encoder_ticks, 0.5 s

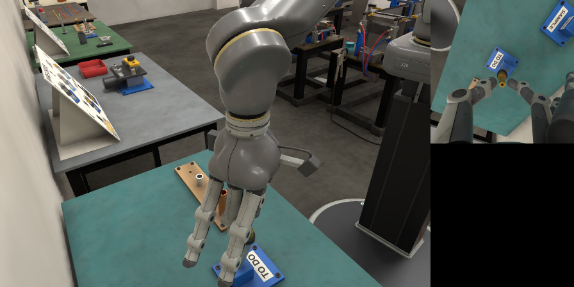R joints -1 56 -1 61 -20 74 -39, 771 4 163, 0 0 -100, 95 32 0, 21, tips 0 -23 176, 30 124 157, 0 21 178, -30 122 159. Torso joints 854. Camera 1031 270 561, -50 -66 -55, -77 63 -6
2039,2683,2038,2747,1823,2886,1600,21,0,-23,176,30,124,157,0,21,178,-30,122,159,854

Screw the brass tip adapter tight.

2107,2692,2171,2739,1694,2901,971,21,0,-24,176,30,125,157,0,21,179,-30,125,156,854
